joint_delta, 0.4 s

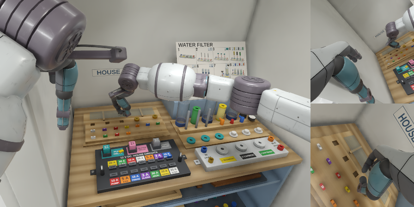R joints 108 5 -87 56 57 -71 39, 936 97 67, -10 -20 -97, 97 22 -15, 3, tips 24 41 133, 27 76 135, 9 54 90. L joints 79 72 -14 134 68 -95 38, 575 359 410, 25 9 -96, -97 9 -24, 119, tips 22 14 152, 30 -130 154, 6 -130 154. Torso joints 452. Base. Camera 132 362 650, 75 -41 -52, -44 -90 7

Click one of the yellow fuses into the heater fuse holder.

R505559497694465463639510t499493500i499506500m500500502 L501499499500499499500500 B500500500
